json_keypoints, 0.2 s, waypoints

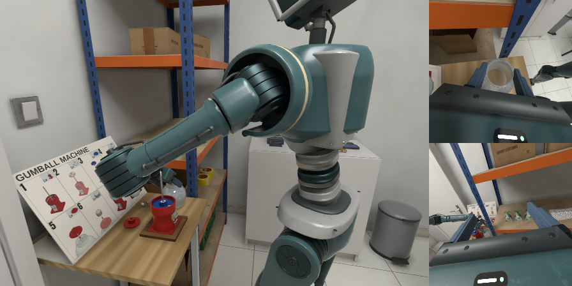R 345 -318 524, 75 66 -7, 66 -75 -1, 110. L 487 126 105, 13 -70 -70, -99 -17 0, 55. Base. Camera -194 625 526, 64 -71 -30, -74 -67 0
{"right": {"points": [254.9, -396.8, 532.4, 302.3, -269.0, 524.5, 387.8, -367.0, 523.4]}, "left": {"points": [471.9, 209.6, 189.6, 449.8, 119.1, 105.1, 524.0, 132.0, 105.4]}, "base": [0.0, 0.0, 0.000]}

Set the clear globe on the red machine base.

{"right": {"points": [254.7, -396.8, 532.4, 302.1, -269.1, 524.6, 387.5, -367.0, 523.5]}, "left": {"points": [470.3, 211.1, 219.4, 452.4, 121.2, 134.9, 518.9, 133.1, 135.2]}}
